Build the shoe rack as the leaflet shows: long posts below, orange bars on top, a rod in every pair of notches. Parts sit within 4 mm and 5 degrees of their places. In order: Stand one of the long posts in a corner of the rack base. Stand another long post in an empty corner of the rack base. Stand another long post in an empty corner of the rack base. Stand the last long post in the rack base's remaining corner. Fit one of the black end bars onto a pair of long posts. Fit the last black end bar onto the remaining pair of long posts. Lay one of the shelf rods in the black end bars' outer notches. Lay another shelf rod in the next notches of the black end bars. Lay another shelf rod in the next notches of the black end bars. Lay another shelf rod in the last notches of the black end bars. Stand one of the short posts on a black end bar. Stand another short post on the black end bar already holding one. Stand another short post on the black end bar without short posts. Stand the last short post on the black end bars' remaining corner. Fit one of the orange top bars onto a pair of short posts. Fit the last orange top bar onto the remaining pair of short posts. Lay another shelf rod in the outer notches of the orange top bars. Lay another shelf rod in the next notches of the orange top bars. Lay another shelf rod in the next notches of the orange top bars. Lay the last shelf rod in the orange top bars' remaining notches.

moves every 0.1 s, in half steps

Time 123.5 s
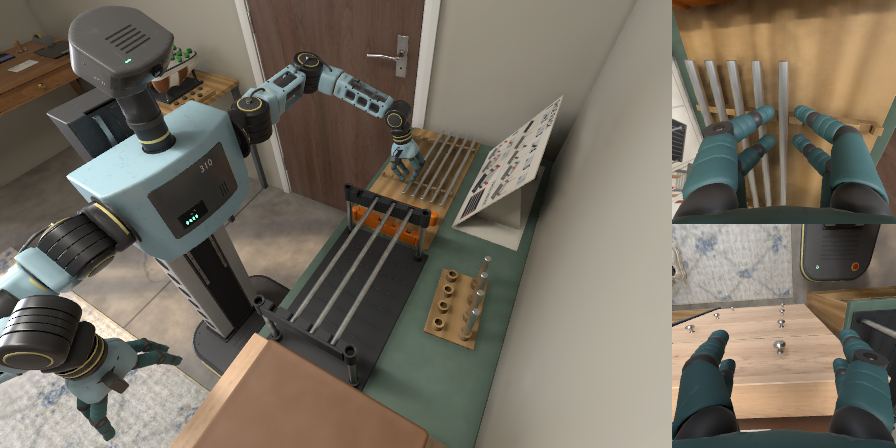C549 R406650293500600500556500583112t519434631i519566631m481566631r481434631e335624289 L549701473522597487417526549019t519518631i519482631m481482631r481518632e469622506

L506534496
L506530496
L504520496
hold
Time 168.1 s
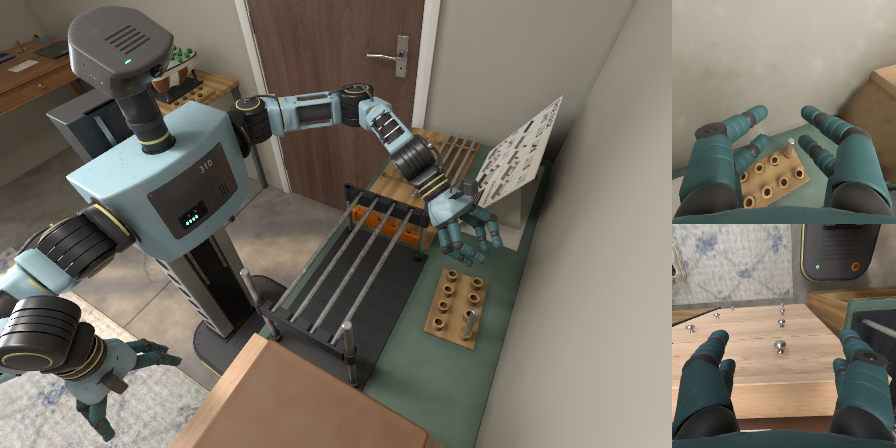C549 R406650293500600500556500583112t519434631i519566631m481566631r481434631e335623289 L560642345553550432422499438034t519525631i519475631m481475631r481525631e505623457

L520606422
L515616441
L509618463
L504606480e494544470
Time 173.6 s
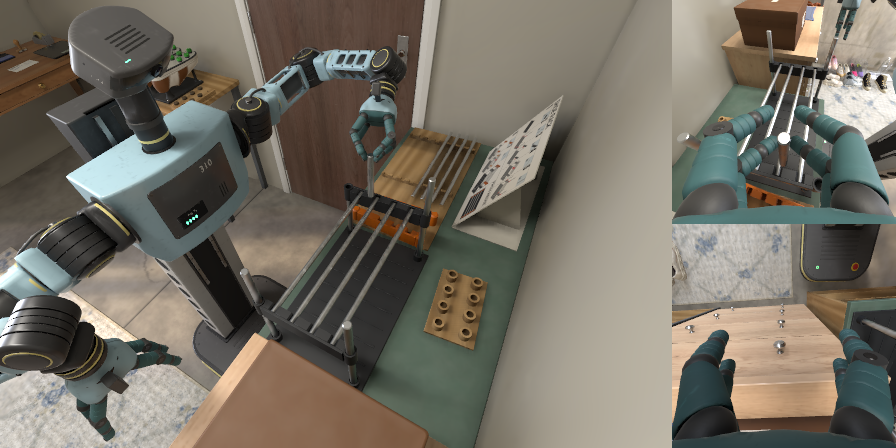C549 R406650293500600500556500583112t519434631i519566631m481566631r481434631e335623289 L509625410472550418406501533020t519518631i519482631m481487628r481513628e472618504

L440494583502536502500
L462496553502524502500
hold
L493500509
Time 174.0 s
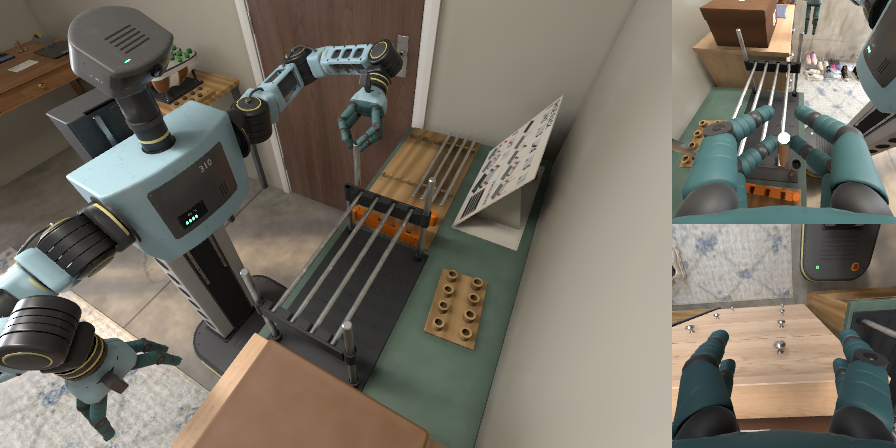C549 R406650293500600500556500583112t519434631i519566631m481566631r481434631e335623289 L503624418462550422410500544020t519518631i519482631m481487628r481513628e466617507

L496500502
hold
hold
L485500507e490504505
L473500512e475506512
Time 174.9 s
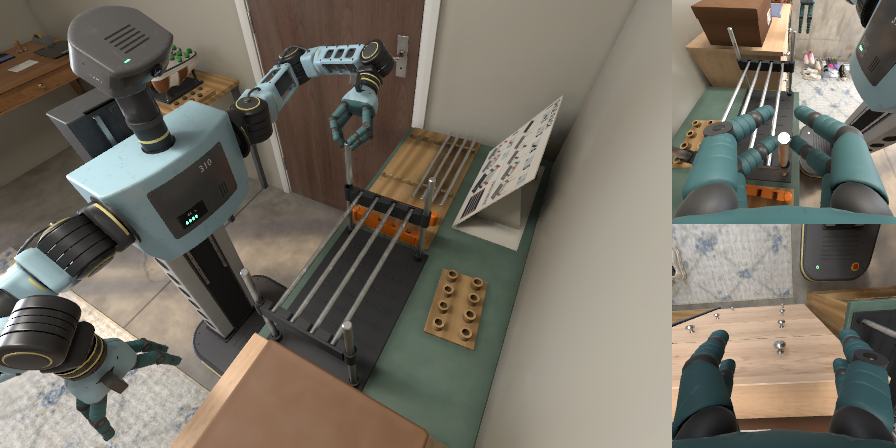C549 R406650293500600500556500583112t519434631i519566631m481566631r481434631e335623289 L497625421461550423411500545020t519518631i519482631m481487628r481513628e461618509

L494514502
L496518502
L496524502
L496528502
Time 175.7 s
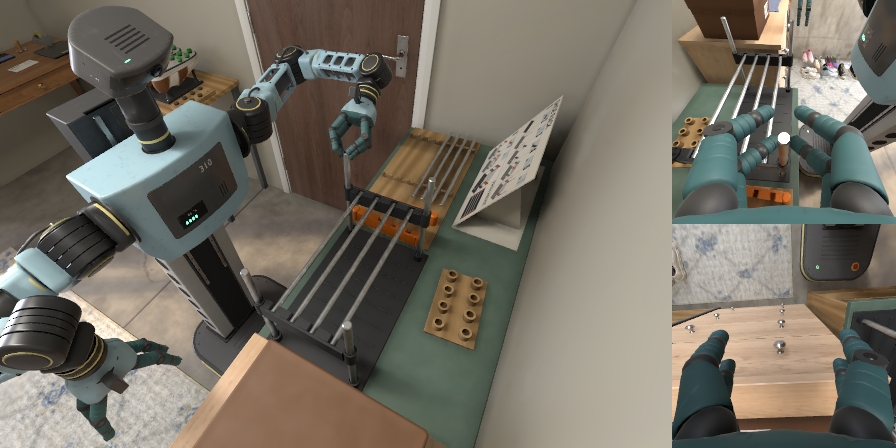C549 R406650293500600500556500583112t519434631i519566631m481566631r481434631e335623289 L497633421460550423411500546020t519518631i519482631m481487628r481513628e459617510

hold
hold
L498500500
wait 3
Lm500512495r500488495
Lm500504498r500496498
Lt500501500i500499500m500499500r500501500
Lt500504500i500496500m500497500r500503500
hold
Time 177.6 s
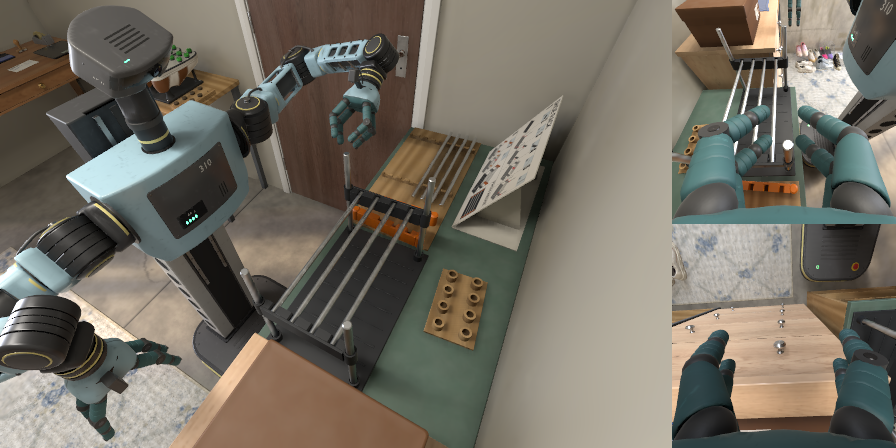C549 R406650293500600500556500583112t519434631i519566631m481566631r481434631e335623289 L498623422458554427415504553028t519522631i519478631m481479630r481521631e467618507

L518488501506538471500
L518496503506538471500
L518504503508538471500
L518508503508538471500
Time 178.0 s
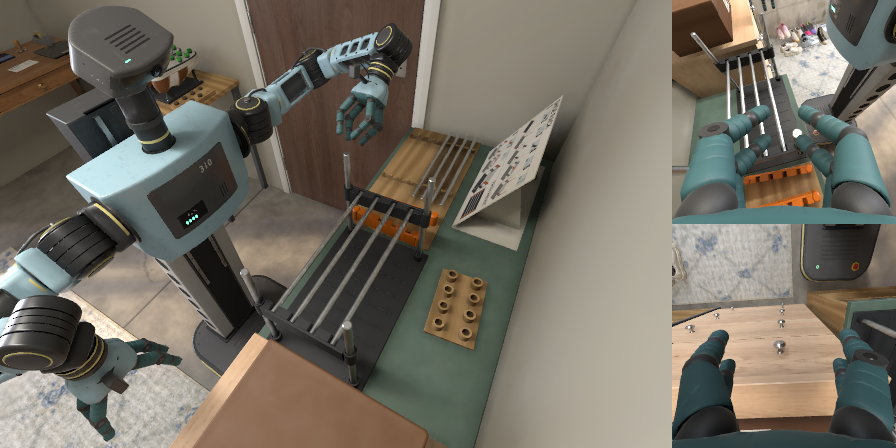C549 R406650293500600500556500583112t519434631i519566631m481566631r481434631e335623289 L502622422452565441432516572028t519522631i519478631m481478631r481522631e477618501

L518512501508538471500
L518512501508538471500
L516514503508538471500
L516516503508538471500
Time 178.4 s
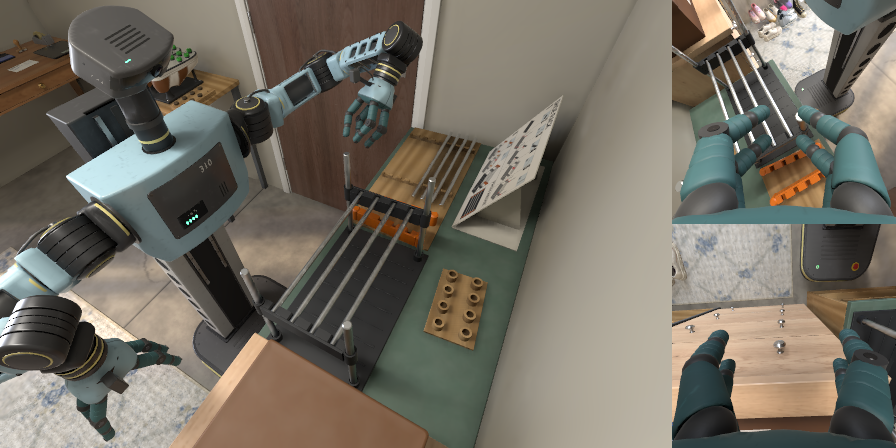C549 R406650293500600500556500583112t519434631i519566631m481566631r481434631e335623289 L505624423452575455453522586028t519522631i519478631m481478631r481522631e484618496

L516518503508538471500
L516518503508538469500
L518518501508538469500
L516518501508538469500
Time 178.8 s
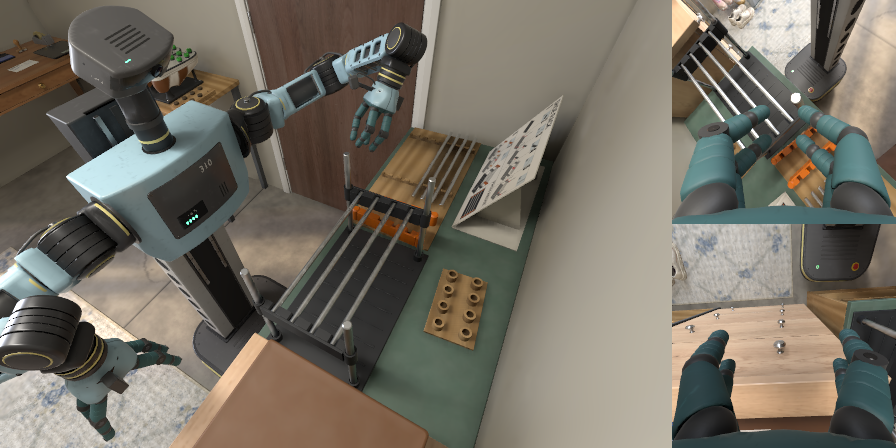C549 R406650293500600500556500583112t519434631i519566631m481566631r481434631e335623289 L508627423456583467474524594028t519522631i519478631m481478631r481522631e488618491

L516520503508538471500e513490483
L516520503508538471500e507482487
L516522503508538471500e505482492
L516524503508538471500e505488492
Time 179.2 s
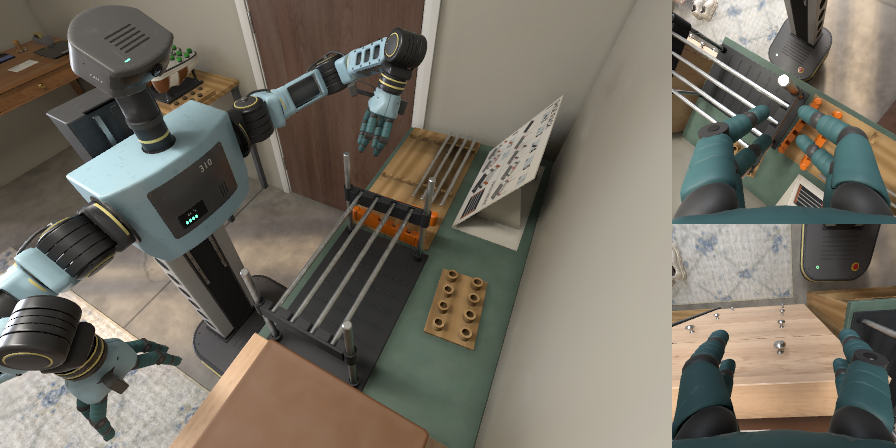C549 R406650293500600500556500583112t519434631i519566631m481566631r481434631e335623289 L512631424466592481502521598028t519522631i519478631m481478631r481522631e490616489

L516526503508538471500
L516528503506538471500
L516532503506538469500
L516536503508538469500
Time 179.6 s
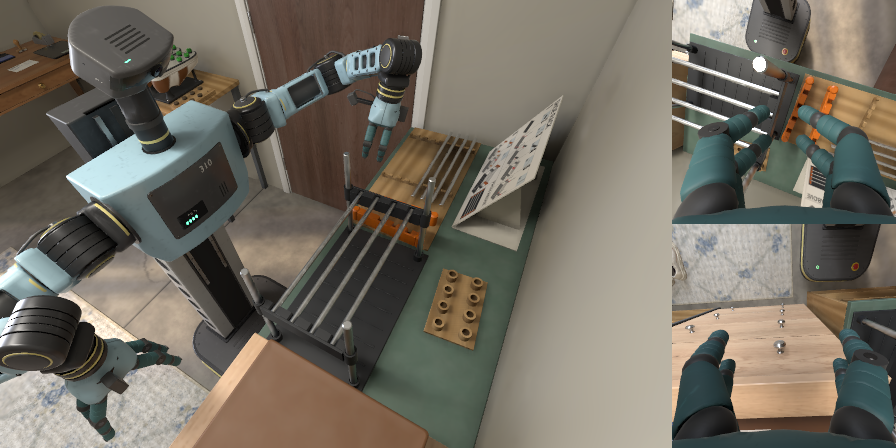C549 R406650293500600500556500583112t519434631i519566631m481566631r481434631e335623289 L515636424478597491527515595028t519522631i519478631m481478631r481522631e491616488

L514544505508538471500
L514554505508538471500
L514574503506534473500
L512596503504530478500
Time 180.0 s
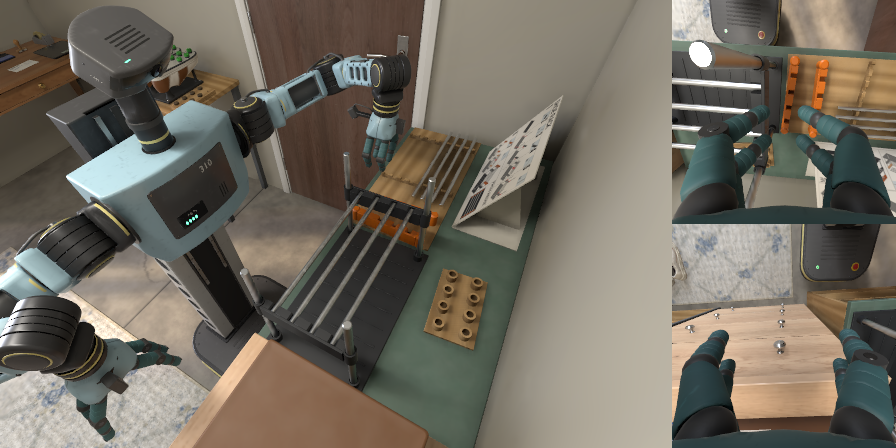C549 R406650293500600500556500583112t519434631i519566631m481566631r481434631e335623289 L518644425491600498547506588028t519522631i519478631m481478631r481522631e490617490

L506618504503520486500
L502630502501510492500
L498638502
L498636502
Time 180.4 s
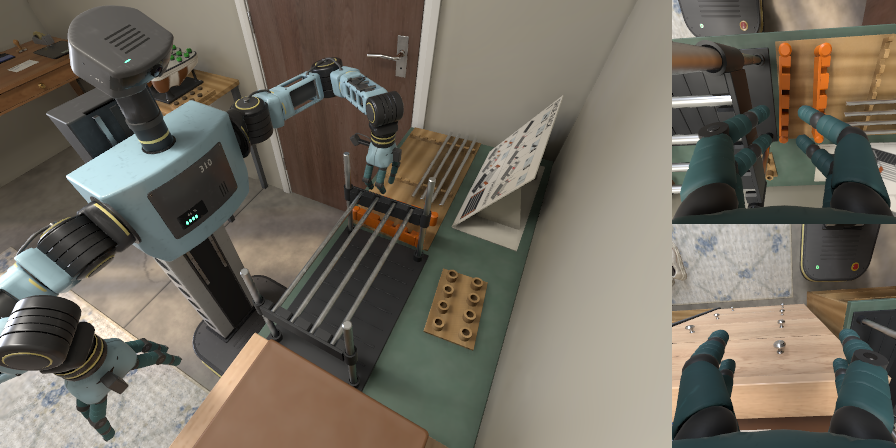C549 R406650293500600500556500583112t519434631i519566631m481566631r481434631e335623289 L520666425499600500557500582028t519522631i519478631m481478631r481522631e487621493

L498620502
L496596500m500498500
L494560496
L494530494m500495500
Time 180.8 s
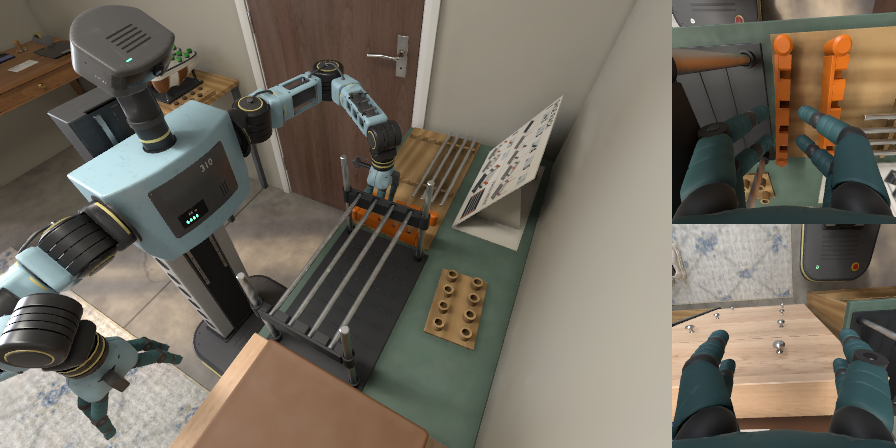C549 R406649293500600500555500583112t519434631i519566631m481566631r481434631e335623289 L520683426499600499556501583028t519522631i519478631m481481631r481522631e486623494

hold
Lm500495500
Lm500494501
hold
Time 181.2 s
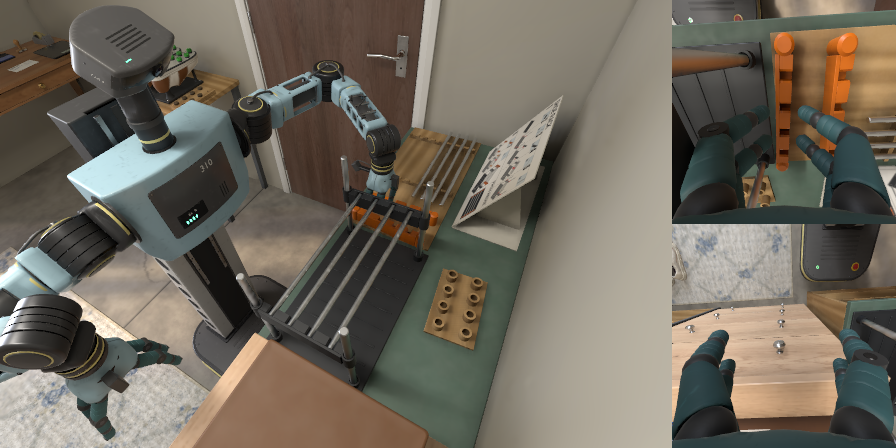C549 R406649293500600500556500583112t519434631i519566631m481566631r481434631e335623289 L520685426499600500556501583028t519522631i519478631m481479631r481522631e486623494

hold
L503498508498500500500m500495500
L507504517
L507518517498502502500
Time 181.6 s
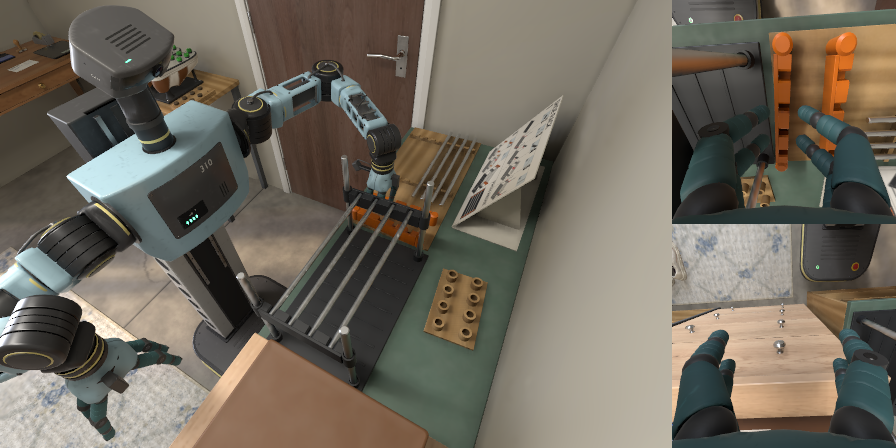C549 R406650293500600500556500583112t519434631i519566631m481566631r481434631e335623289 L520685427499600499556501583028t519522631i519478631m481475631r481522631e485623495

L503534510m500501500
L498546496498500500500m500503500
L493550488
L491548489
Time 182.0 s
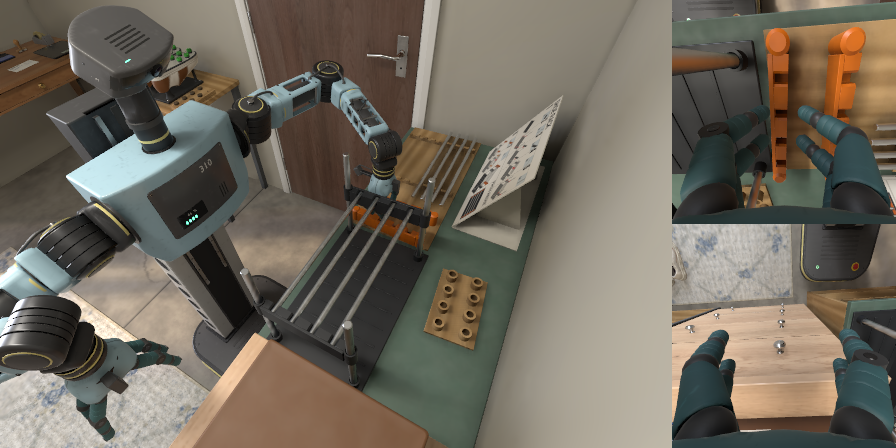C549 R406650293500600500556500583112t519434631i519566631m481566631r481434631e335623289 L521692427499600498557502582028t519522631i519478631m481476631r481522631e485624494

L491544493500500500500m500501500
L496540496m500501500
L498536498
L498524500
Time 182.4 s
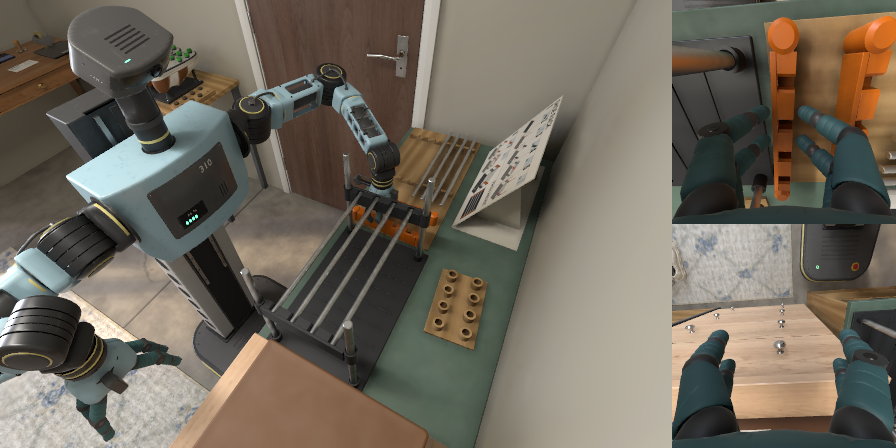C549 R406650293500600500556500583112t519434631i519566631m481566631r481434631e335623289 L520699426498600498557503582028t519522631i519478631m481477631r481522631e487626493

L498512500
hold
hold
hold
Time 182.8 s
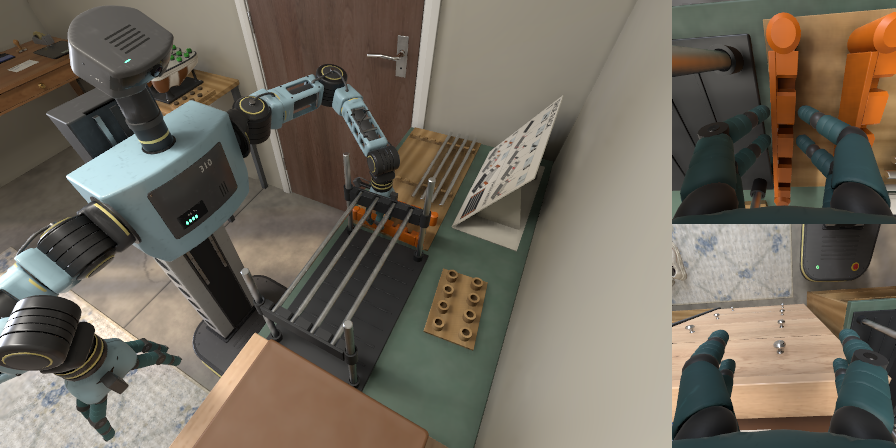C549 R406650293500600500556500583112t519434631i519566631m481566631r481434631e335623289 L520701426498600498557502582028t519522631i519478631m481477631r481522631e487626493

hold
hold
Lt500496500i500505500m500505500r500496500
hold
Lt500496500i500505500m500505500r500496500
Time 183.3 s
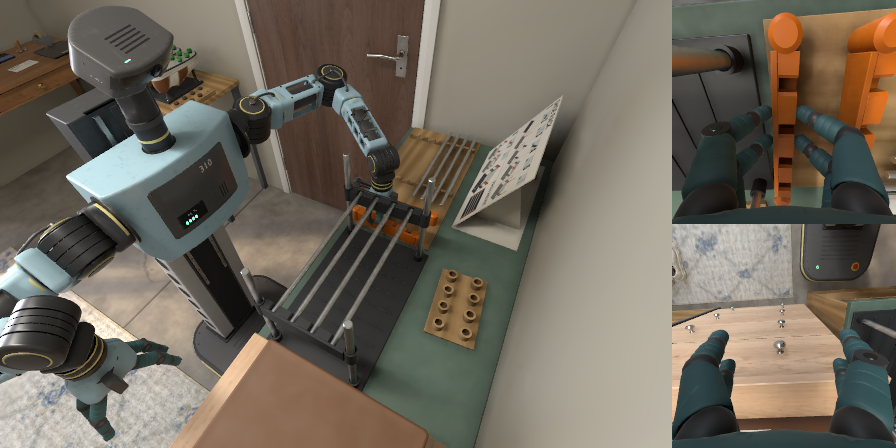C549 R406650293500600500556500583112t519434631i519566631m481566631r481434631e335623289 L520701426498600498557502582022t519519631i519481631m481481631r481519631e487626493

Li500505500m500505500r500496500
Lt500496499i500507498m500507498r500494499
Lt500484493i500525488m500526488r500476489
Lt500473485i500539474m500540474r500461475
Lt500469482i500543468m500544468r500456468
Lr500458469
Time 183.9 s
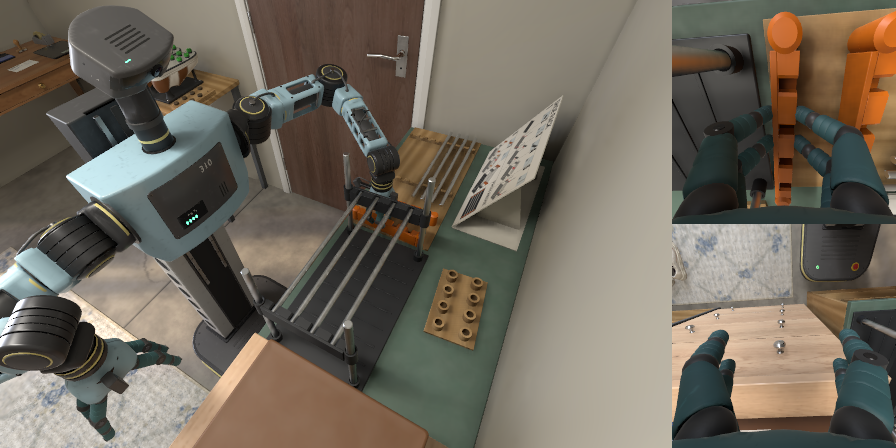C549 R406650293500600500556500583112t519434631i519566631m481566631r481434631e335623289 L520701426498600498557502582017t519516630i519483631m481483631r481516630e487626493

Lt500471484
hold
Lr500458470
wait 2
L507478513
L514454527
L519422533
L514398527
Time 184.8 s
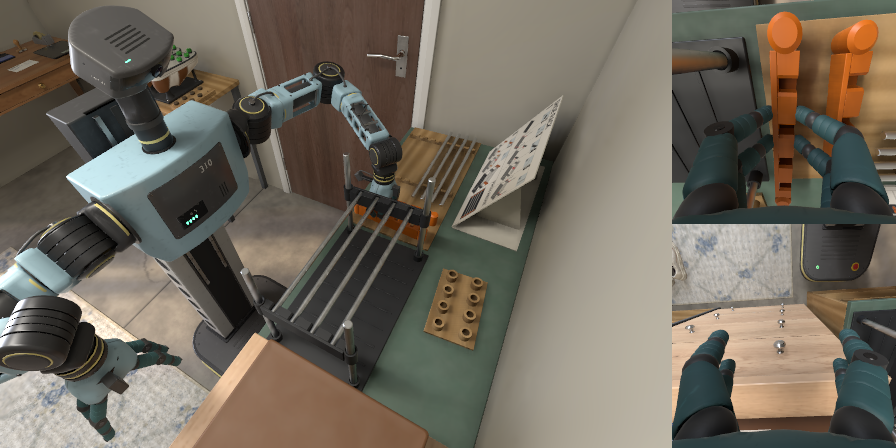C549 R406650293500600500556500583112t519434631i519566631m481566631r481434631e335623289 L522695429498600498557503582017t519516630i519483631m481483631r481516630e485624495

L507378517
L503362508
L500354504
L500350502
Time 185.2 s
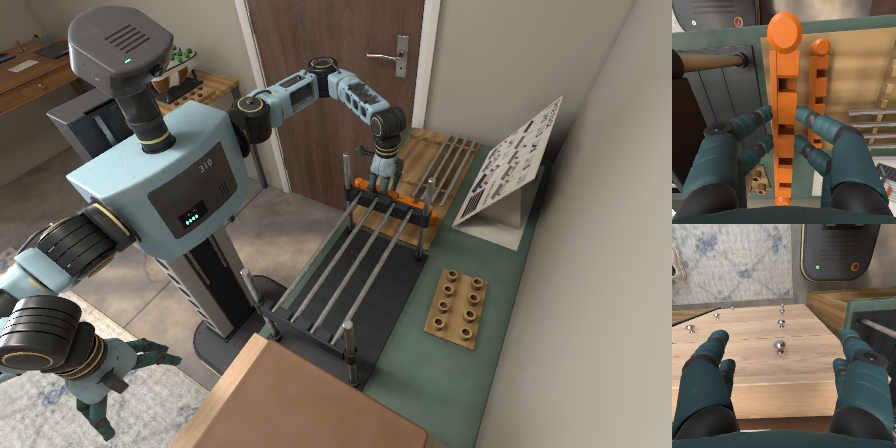C549 R406650293500600500556500583112t519434631i519566631m481566631r481434631e335623289 L523674431499600498557503582017t519516630i519483631m481483631r481516630e483621497

L498350500
L496350496
Re500500498 L493352490e532476467
L489356485e535466459
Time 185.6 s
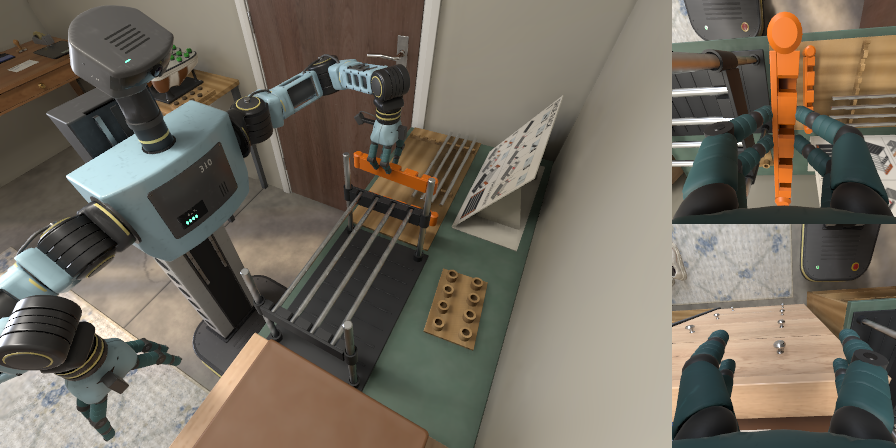C549 R406650293500600500556500583112t519434631i519566631m481566631r481434631e335623289 L523649431499600498557503582017t519516630i519483631m481483631r481516630e486619494

L484370475e531448459
L480388469e521434464
L477400464e511422467
L466402450502498498500e509414459
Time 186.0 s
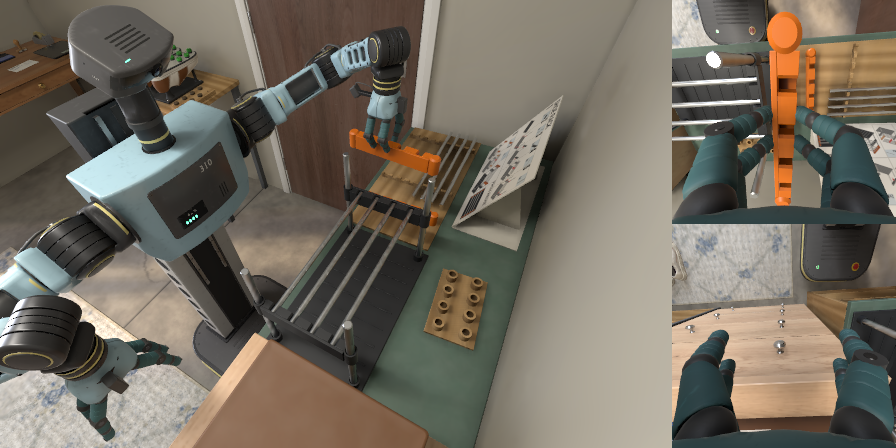C549 R406650293500600500556500583112t519434631i519566631m481566631r481434631e335624289 L520629426498600498557503582017t519516630i519483631m481483631r481516630e490609488

L455402431e510412447
L443412408e513412431
L436430393500498500500e512420423
L431454381500496500500e512430417
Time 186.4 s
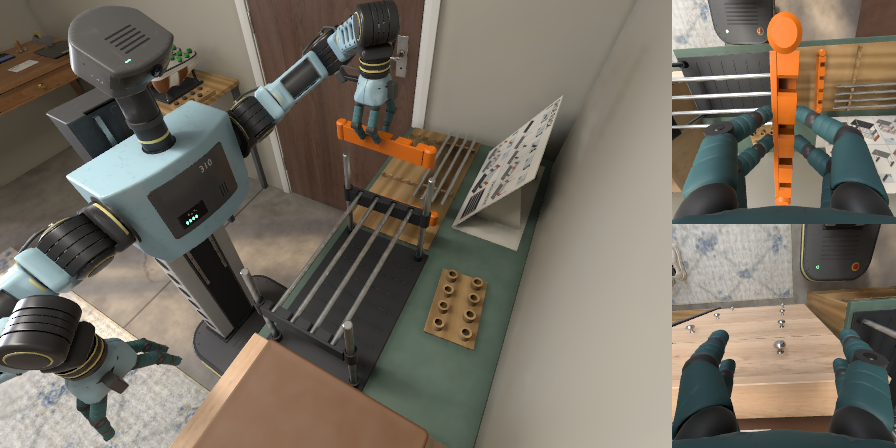C549 R406650293500600500556500583112t519434631i519566631m481566631r481434631e335624289 L513616415499600499556501583017t519516630i519483631m481483631r481516630e492595477

L426472377e509438411
L424490373e507448407
L422502374498498500500e505456403
L422512374e502462400
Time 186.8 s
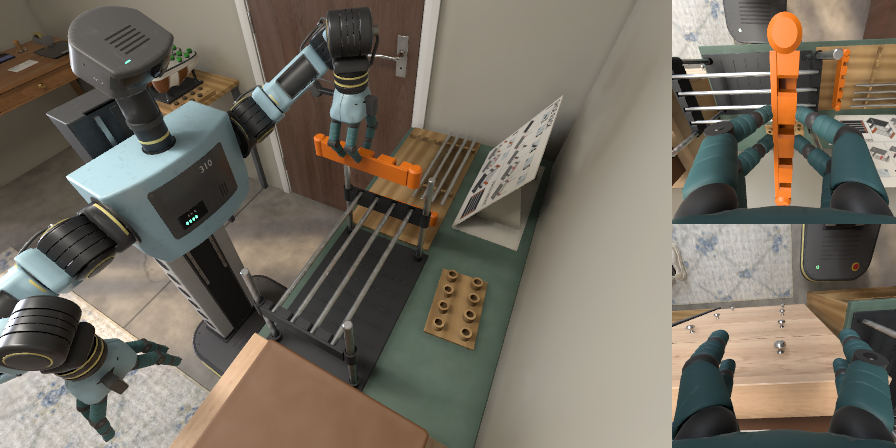C549 R406650293500600500556500583112t519434631i519566631m481566631r481434631e335624289 L502611394500600500555500584017t519516630i519483631m481483631r481516630e493585462

L422518374498498500500e496466394
L424520373e492470390
L424520373498498500500e483476385
L424520373498498500500e477480381
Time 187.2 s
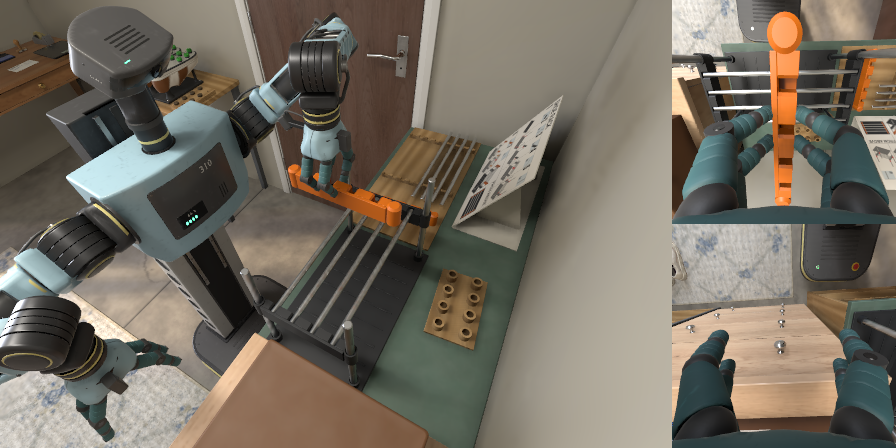C549 R406650293500600500556500583112t519434631i519566631m481566631r481434631e335624289 L488614370500600501553499585017t519516630i519483631m481483631r481516630e492579443

L422520374e468488378
L424520373498498500500e460494377
L424520377e453502379
L434518393496498500500t500472485i500543468m500543467r500458469e452508393
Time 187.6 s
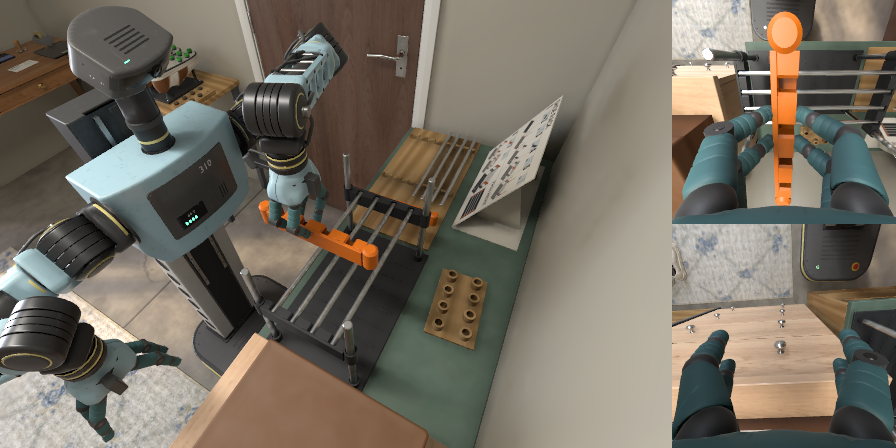C549 R406650293500600500556500583112t519434631i519566631m481566631r481434631e335624289 L475617349501600502552498585017t519516630i519483631m481483631r481516630e485577422

L445514414e457510415
L466508448
hold
hold
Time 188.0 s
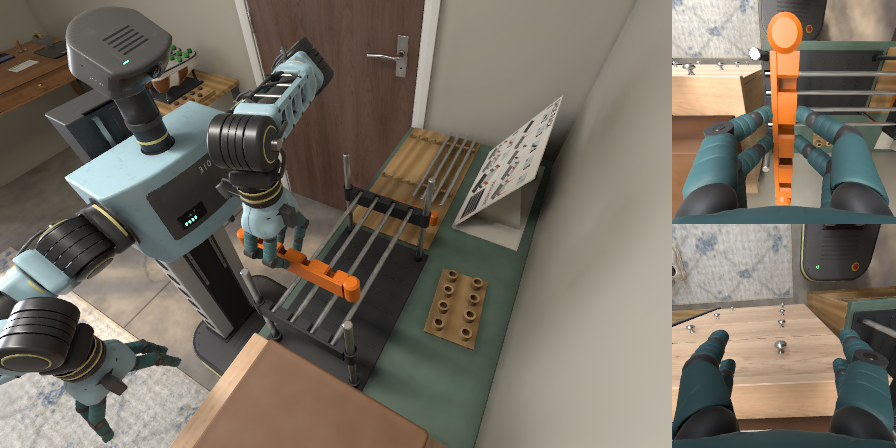C549 R406650293500600500556500583112t519434631i519566631m481566631r481434631e335624289 L469619337501600501552499586017t519516630i519484631m481483631r481516630e479578412

hold
hold
hold
L492504479498498502500
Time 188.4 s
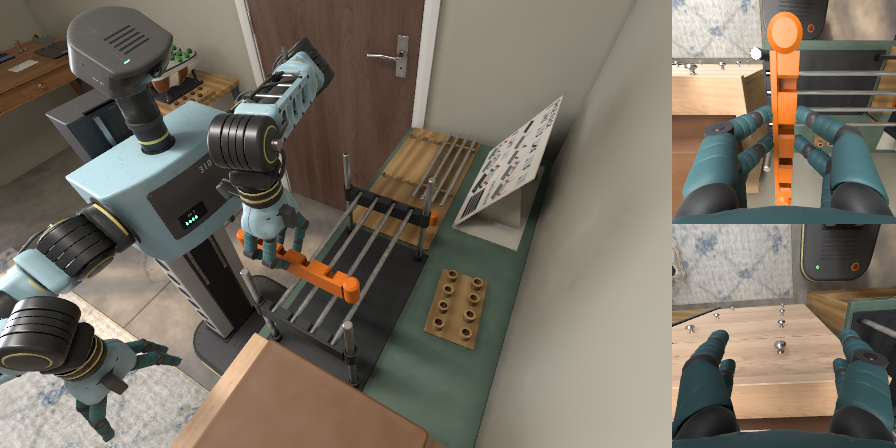C549 R406650293500600500555500583112t519434631i519566631m481566631r481434631e335624289 L468619337500600500552500586017t519516630i519484631m481483631r481516630e480578412

L489510459
L486520449496498502500
L486526455
L492532473
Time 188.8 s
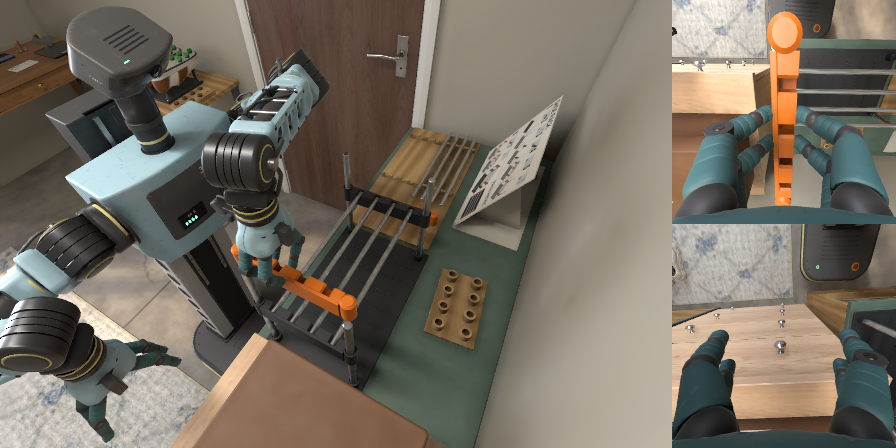C549 R406650293500600500556500583112t519434631i519566631m481566631r481434631e335624289 L466622329499600499551501586017t519516630i519484631m481483631r481516630e477581405

L495534490
L498540500e508508499
L498542504
L498530504
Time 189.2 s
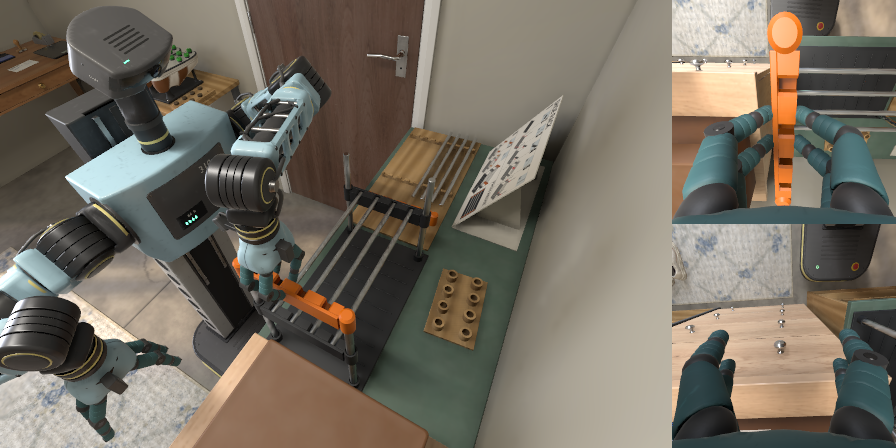C549 R406650293500600500555500583112t519434631i519566631m481566631r481434631e335624289 L466628328499600498551502586017t519516630i519484631m481483631r481516630e478583404

L500516504
hold
hold
hold
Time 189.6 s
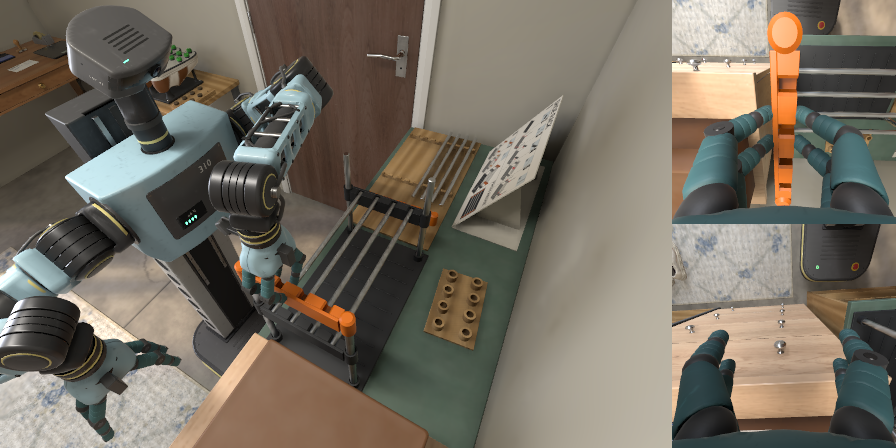C549 R406650293500600500556500583112t519434631i519566631m481566631r481434631e335624289 L466630328499600498551502586017t519516630i519484631m481483631r481516630e478583404

Lt500478490i500535478m500535478r500466479
Lt500492497i500513495m500513495r500487495
Lt500501500i500499500m500499500r500501500
Lt500503500i500497500m500497500r500503500
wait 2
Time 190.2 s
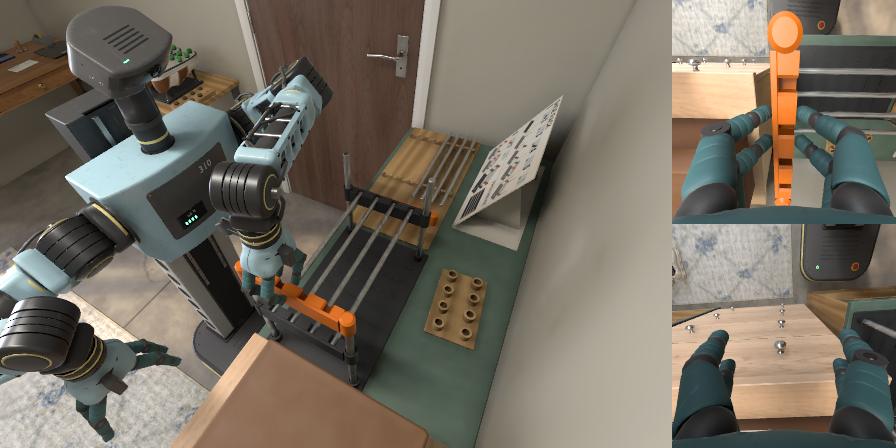C549 R406650293500600500556500583112t519434631i519566631m481566631r481434631e335624289 L466631328499600498551502586023t519520630i519480631m481480631r481520630e478583404

L498496502
L498472504
L501448510
L517436533
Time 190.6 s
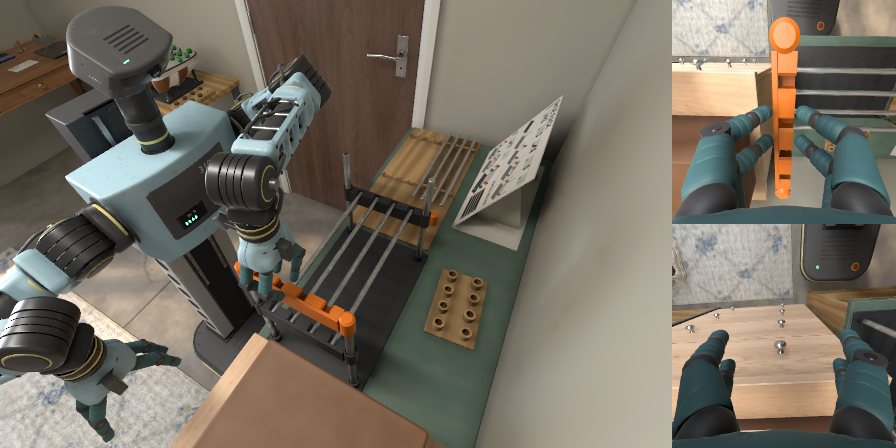C549 R406650293500600500556500583112t519434631i519566631m481566631r481434631e335624289 L466626328499600498551502586024t519520630i519480631m481480631r481520630e478582404

L533442562i500498500m500498500r500501500e520474553
L549474590t500501500r500502500e545480583
L560508608t500502501r500502501e558490600
L563534615i500499500m500499500e565504609
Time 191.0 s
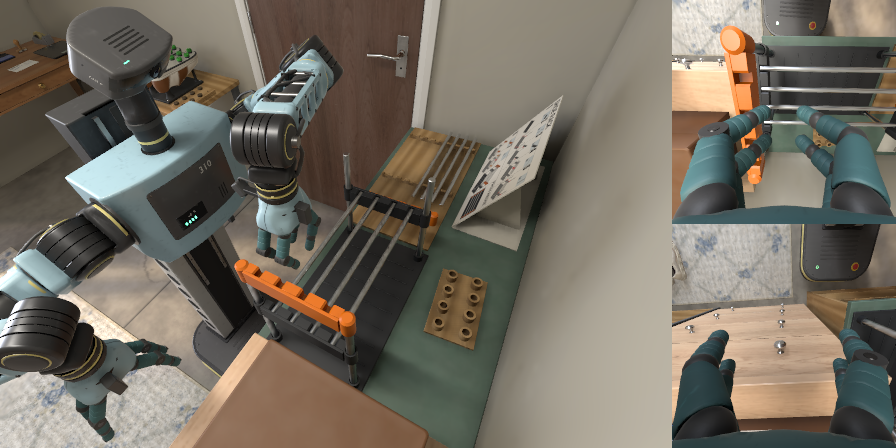C549 R406650293500600500556500583112t519434631i519566631m481566631r481434631e335624289 L474622342499600497551503586027t519521630i519478631m481478631r481521631e483579416

L565544617t500502501e561514612
L563546617i500499500r500501500e553520612
L563546619504498500500
L563546619
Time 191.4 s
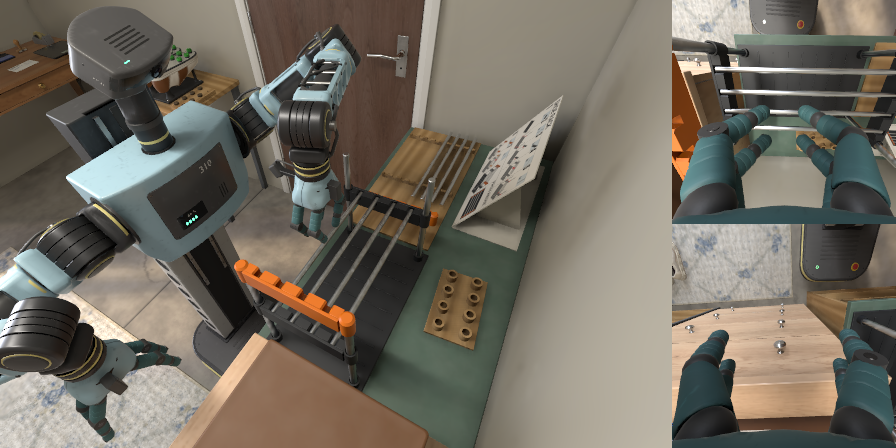C549 R406650293500600500555500583112t519434631i519566631m481566631r481434631e335624289 L485630361500600497550502586029t519522631i519478631m481478631r481522631e493581436

L565548619
L565548619e521542613
L565548617e511544612
L563548617e503548610
